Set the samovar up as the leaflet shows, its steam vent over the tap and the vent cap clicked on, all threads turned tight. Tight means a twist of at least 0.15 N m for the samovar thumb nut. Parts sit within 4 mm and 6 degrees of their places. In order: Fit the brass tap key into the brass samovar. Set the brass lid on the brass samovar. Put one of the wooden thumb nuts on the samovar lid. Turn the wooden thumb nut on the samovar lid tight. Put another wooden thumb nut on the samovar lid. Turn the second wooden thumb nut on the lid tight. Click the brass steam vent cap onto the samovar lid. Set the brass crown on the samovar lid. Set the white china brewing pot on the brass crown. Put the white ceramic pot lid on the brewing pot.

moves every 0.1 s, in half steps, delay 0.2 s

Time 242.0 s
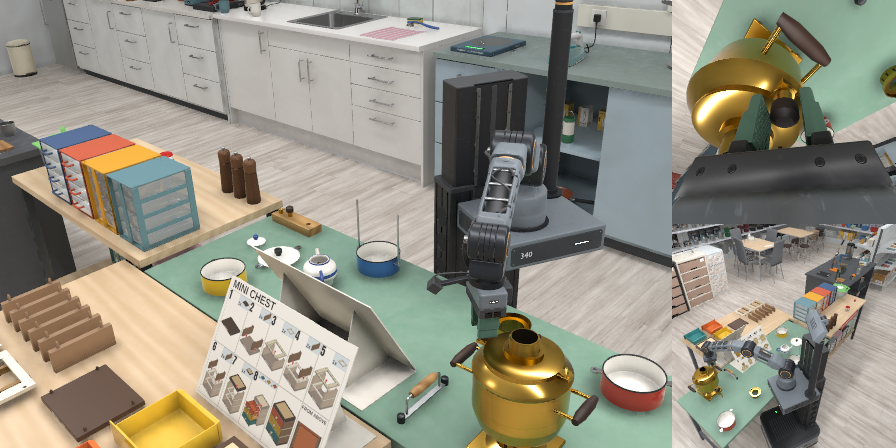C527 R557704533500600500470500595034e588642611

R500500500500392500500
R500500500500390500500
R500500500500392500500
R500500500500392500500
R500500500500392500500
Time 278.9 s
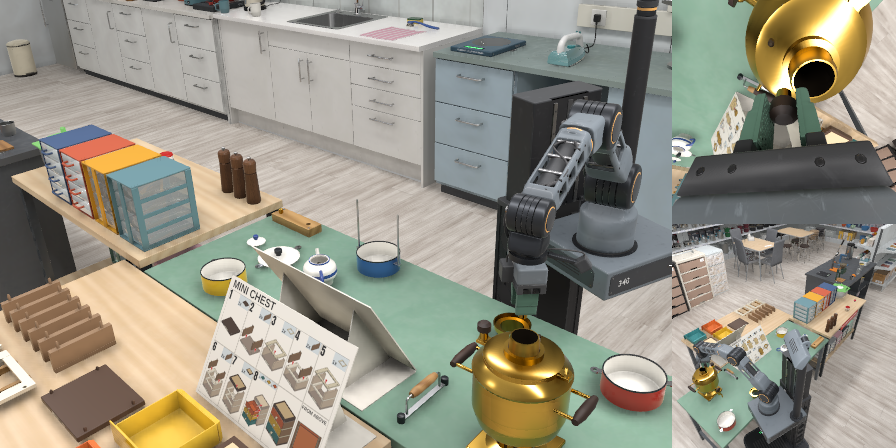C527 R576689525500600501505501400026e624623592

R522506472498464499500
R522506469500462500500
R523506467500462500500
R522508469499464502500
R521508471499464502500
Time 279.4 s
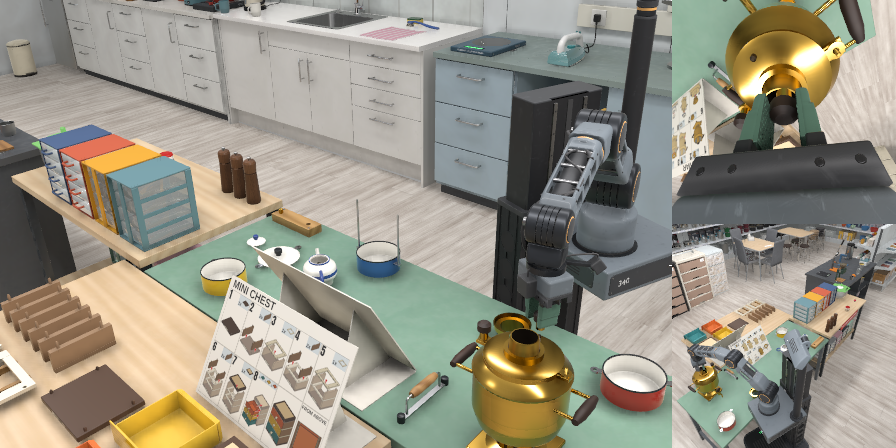C527 R582690517500600500540500408026e626627587

R521508471500464500500
R519508469500464500500
R519510469500462500500
R519510469500464500500
R519510469500464500500
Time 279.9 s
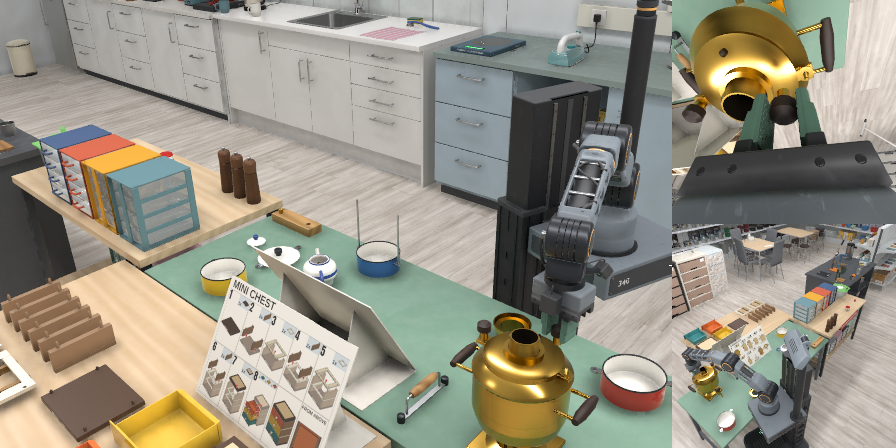C527 R587693508500600500570500428026e627632581

R521510471500470500500
R515506481500482500500
hold
hold
hold
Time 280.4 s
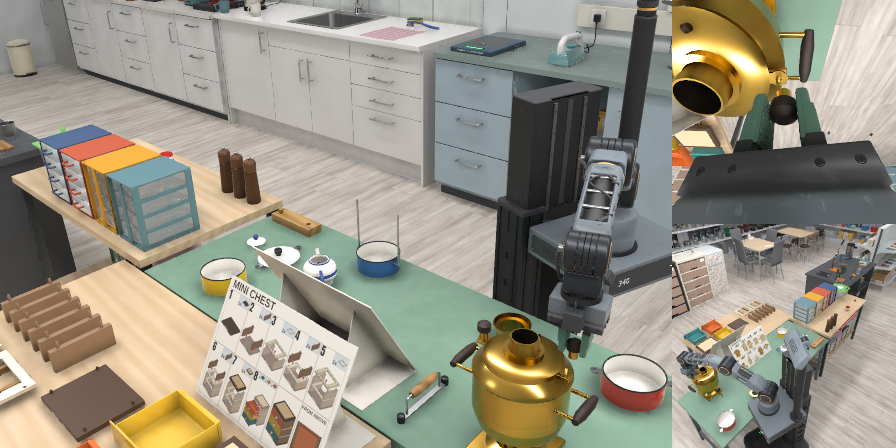C527 R591695502499600500584501446026e628637577

hold
R493514502500516500500
R489528504500530500500
R490532503500528500500
R496530502500518500500
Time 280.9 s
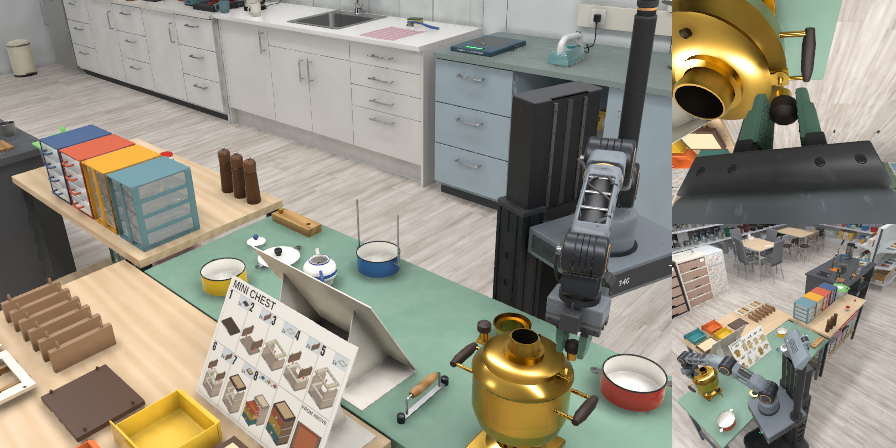C527 R590698503500600500577501436026e628638577

R499526502500508500500
R499522502
R500512500
hold
hold
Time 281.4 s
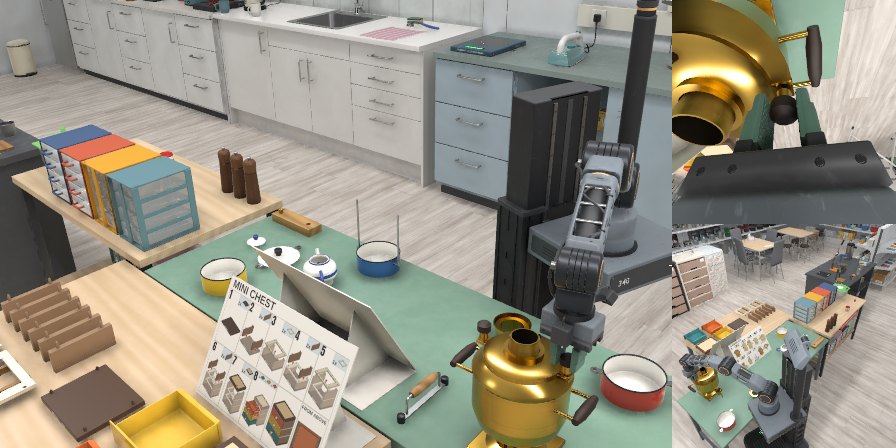C527 R589703503500600500571500430026e627639577

R500506500500546500500
R500506500500592500500
R500506500500606500500
R500506500500608500500
R500506500500606500500
R500506500500606500500
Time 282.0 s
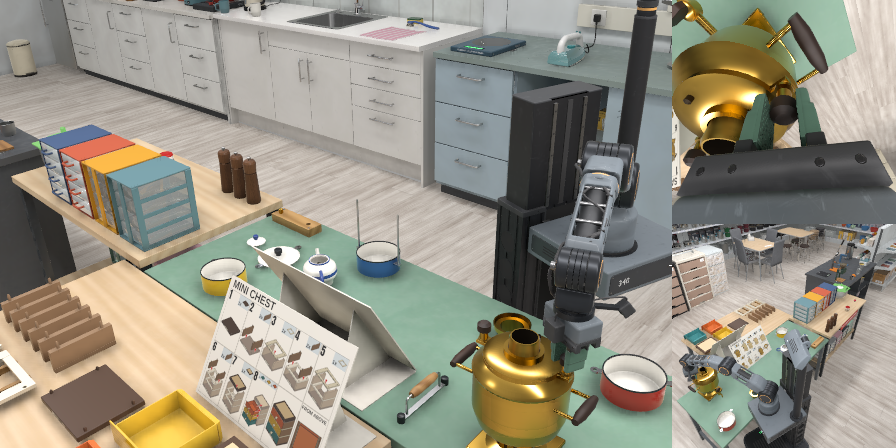C527 R589703503500600500514500401026e627639577

R500506500500608500500
R500506500500610500500
R500506500500610500500
R500506500500608500500
R500506500500606500500
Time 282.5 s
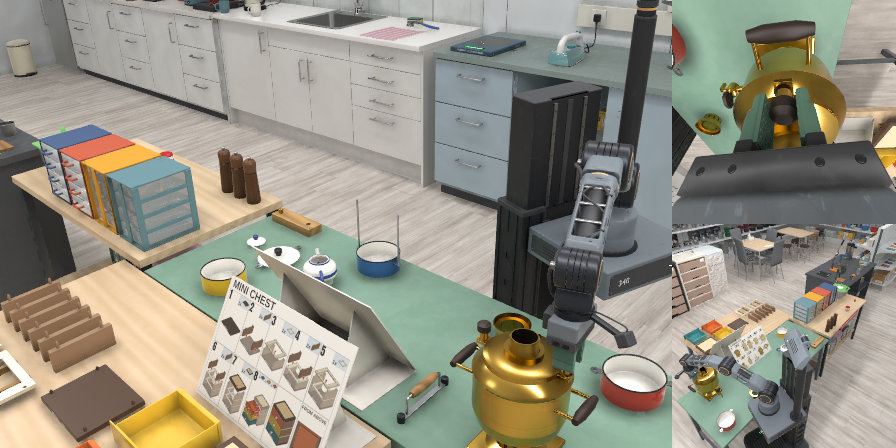C527 R589703503500600500422500437026e627639577

R500506500500608500500
R500506500500608500500
R500506500500606500500
R500506500500608500500
R500506500500610500500
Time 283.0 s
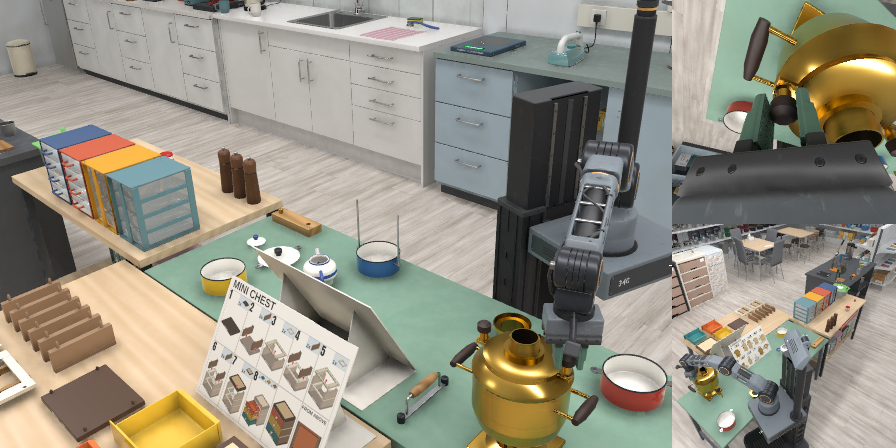C527 R589703503500600500406500533026e627639577

R500506500500610500500
R498506499500606500500
R498506499500608500500
R498506499500608500500
R500506500500608500500
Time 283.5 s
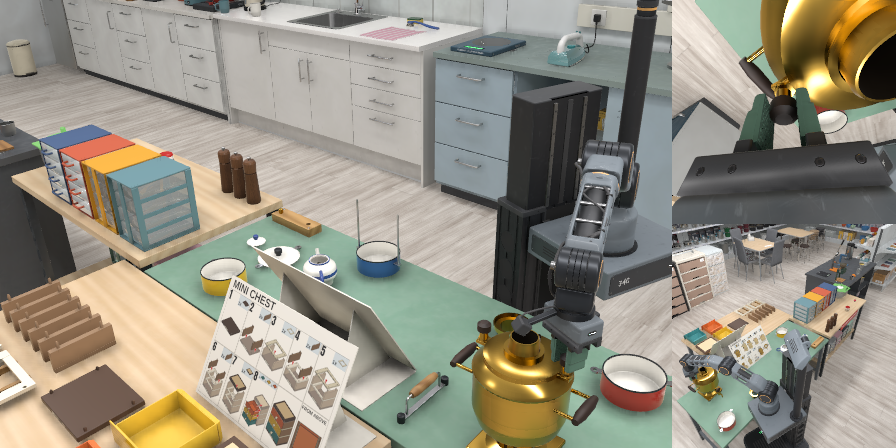C527 R589704503500600500490500600026e627639577

R500506500500608500500
R500506500500606500500
R500506500500608500500
R499506502500608500500
R499506502500608500510
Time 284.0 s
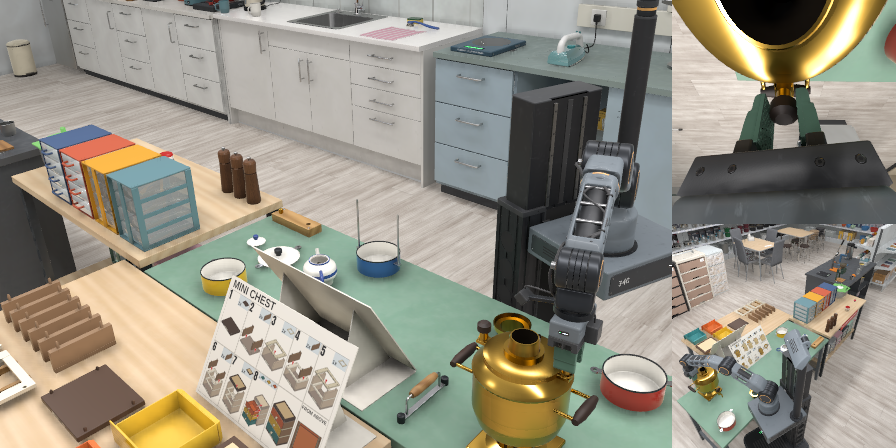C527 R589704503500600500573500568026e627639577

R499506502500608500508
R499506502500592500500
R500506500500516500500
R500500500500434500500
R500498500500400500500
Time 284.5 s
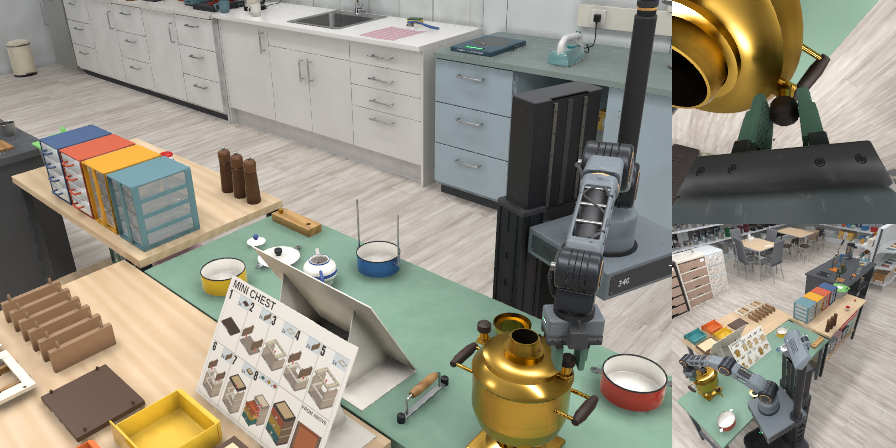C527 R589704503500600500599500486036e627639577

R500500500500392500500
R500500500500390500500
R501500498500392500500
R500500500498392499500
R500500500500390500500
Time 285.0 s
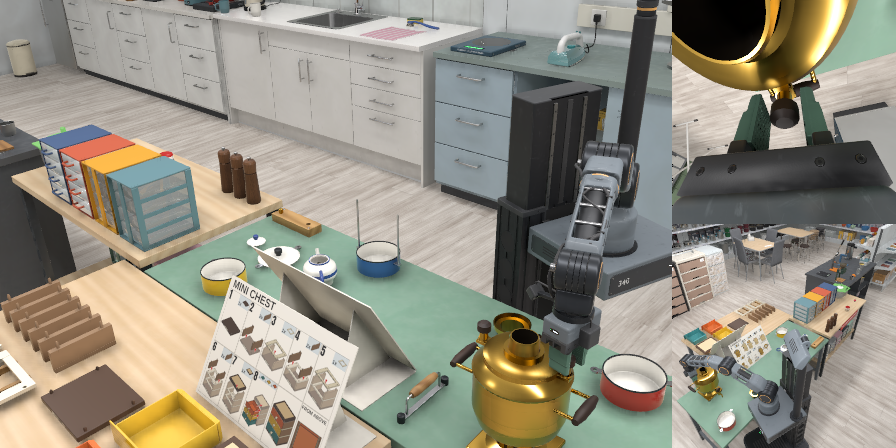C527 R589704503500600500568500574034e627639577

R500498500500392500500
R501500498500392500500
R500500500500392500500
R500500500500392500500
R500500500500392500500
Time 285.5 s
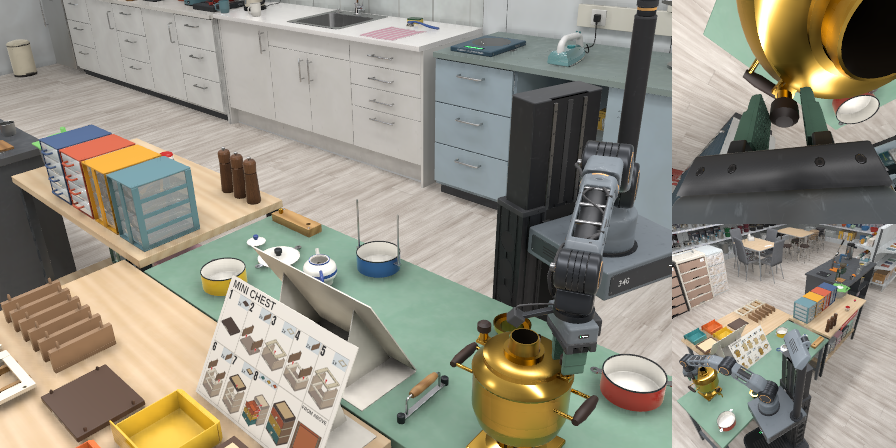C527 R589704503500600500470500595034e627639577

R500500500500390500500
R500500500500392500500
R502500501500392500500
R502500501500392500500
R500500500500390500500
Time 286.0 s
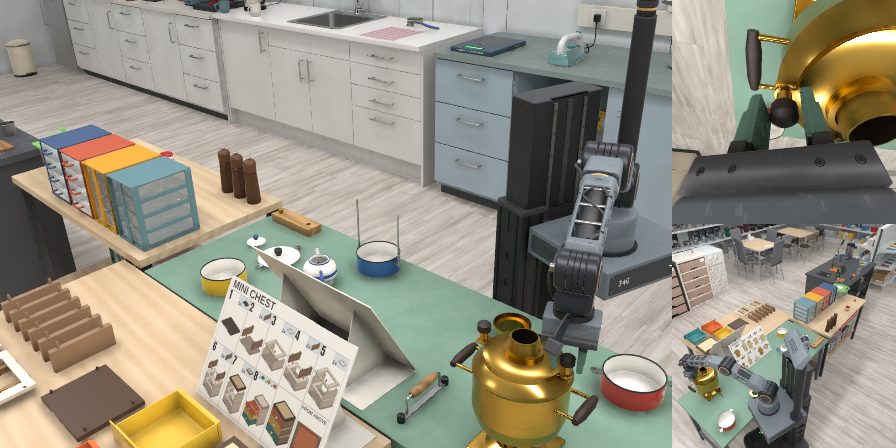C527 R589704503500600500403501522034e627639577

R500500500500392500500
R499500502502392501500
R499500502502392501500
R500500500500390500500
R501500498500390500500
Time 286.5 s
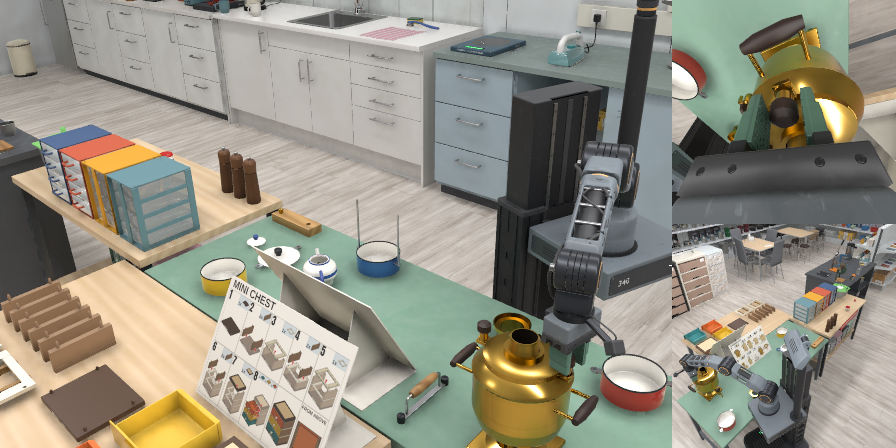C527 R589704503500600501432500427034e627639576

R500500500500390500500
R500500500500392500500
R500500500500392500485
R500500500500392500500
R500500500500400500500
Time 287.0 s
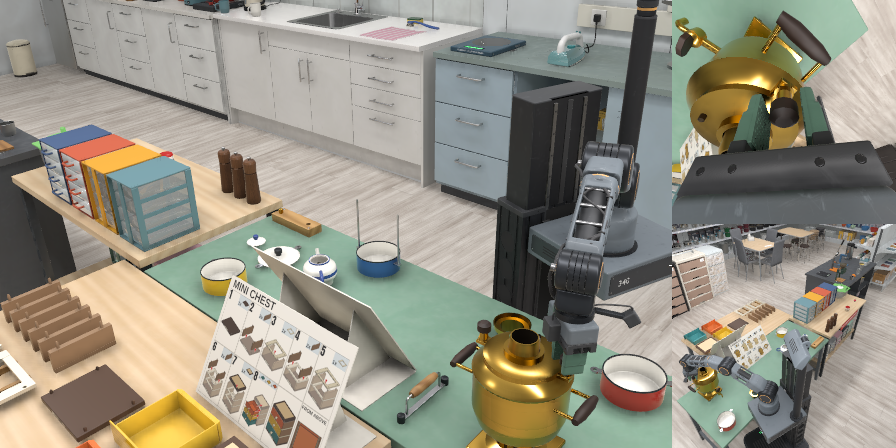C527 R589704503500600500529501404034e627639577

R500500500500438500500
R500500500500478500500
hold
hold
hold
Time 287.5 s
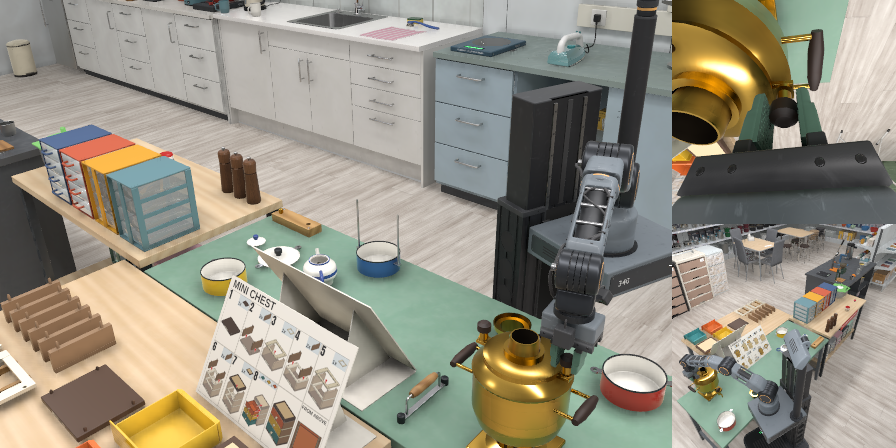C527 R589704503499600500578501438027e627639577

R500500500500502500490
hold
hold
R500500500500546500500
R500500500500592500500
R500500500500606500500
